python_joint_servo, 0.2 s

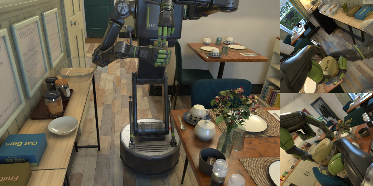R joints 18 27 -19 112 95 -54 35, 413 -15 1078, -37 92 -10, 93 37 0, 36, tips 17 14 123, 21 68 124, 5 62 124, -12 68 121, -27 84 109. L joints 103 15 -85 112 -112 90 -92, 425 -50 1128, -1 -3 -100, -99 16 0, 56, tips 4 -10 123, 22 -82 125, 3 -81 125, -10 -43 56, -22 -42 50. Torso joints 471. Camera 1405 -245 1365, -89 9 -45, 9 100 2
right.servo_j([0.322, 0.465, -0.330, 1.953, 1.666, -0.948, 0.619])
right.gripper.move(0.036)
right.move_thumb(0.017, 0.014, 0.123)
right.move_index(0.021, 0.068, 0.124)
right.move_middle(0.005, 0.062, 0.124)
right.move_ring(-0.012, 0.068, 0.121)
right.move_little(-0.027, 0.084, 0.109)
left.servo_j([1.806, 0.258, -1.480, 1.947, -1.948, 1.573, -1.602])
left.gripper.move(0.056)
left.move_thumb(0.004, -0.010, 0.123)
left.move_index(0.022, -0.082, 0.125)
left.move_middle(0.003, -0.081, 0.125)
left.move_ring(-0.010, -0.043, 0.056)
left.move_little(-0.022, -0.042, 0.050)
torso.move(0.471)

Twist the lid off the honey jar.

right.servo_j([0.316, 0.474, -0.342, 1.983, 1.607, -0.918, 0.669])
right.gripper.move(0.021)
right.move_thumb(0.021, 0.043, 0.119)
right.move_index(0.021, 0.054, 0.121)
right.move_middle(0.005, 0.061, 0.123)
right.move_ring(-0.012, 0.064, 0.120)
left.servo_j([1.811, 0.238, -1.481, 1.935, -1.942, 1.593, -1.562])
left.gripper.move(0.041)
left.move_thumb(0.031, -0.053, 0.112)
left.move_index(0.019, -0.063, 0.122)
left.move_middle(0.004, -0.063, 0.120)
left.move_ring(-0.010, -0.043, 0.055)
